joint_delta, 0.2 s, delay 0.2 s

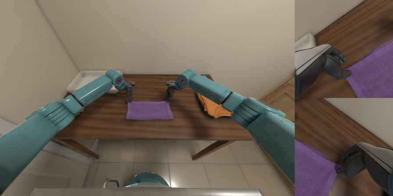R joints 69 27 -69 69 58 -66 46, 597 -145 840, -29 21 -93, 95 -1 -30, 33, tips 15 23 124, 21 71 125, 4 71 125. L joints 65 21 -61 68 51 -71 46, 596 112 840, -29 -20 -94, -95 0 30, 33, tips 15 -23 125, 21 -71 125, 4 -71 125. Torso joints 300. Base. Head 0 49. Camera 149 0 1353, 66 0 -75, 0 -100 0

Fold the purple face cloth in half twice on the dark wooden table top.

R492565509652413517589499t500500500i500500500m500500500 L483561507658419508581501t500500500i500500500m500500500 B500500500 E501500
